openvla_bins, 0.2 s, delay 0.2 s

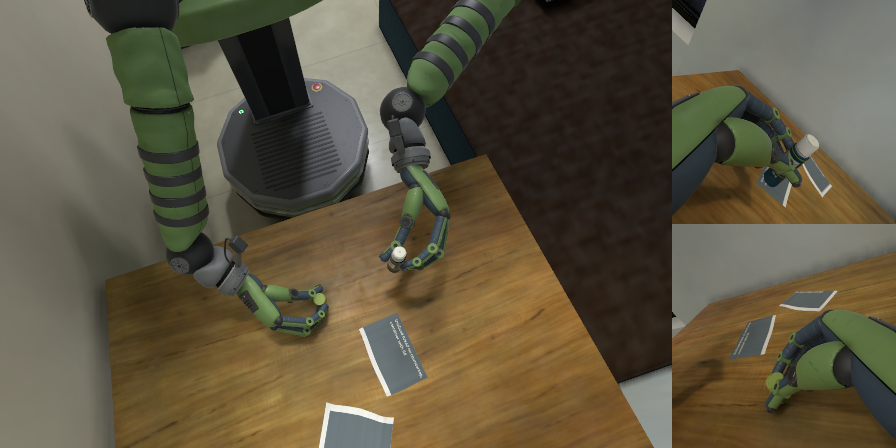R -37 146 700, 81 3 59, 24 90 -38, 22, tips 16 24 147, 23 61 145, 6 61 144. L 99 53 587, -46 89 6, -85 -46 27, 20, tips 15 -26 147, 24 -61 144, 6 -61 144. Camera 720, -10 -37 -93

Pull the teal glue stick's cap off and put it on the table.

128 128 128 128 128 128 65 128 124 128 128 131 128 128 131 128 128 128 128 128 128 128 11 128 128 128 128 128 128 128 128 128
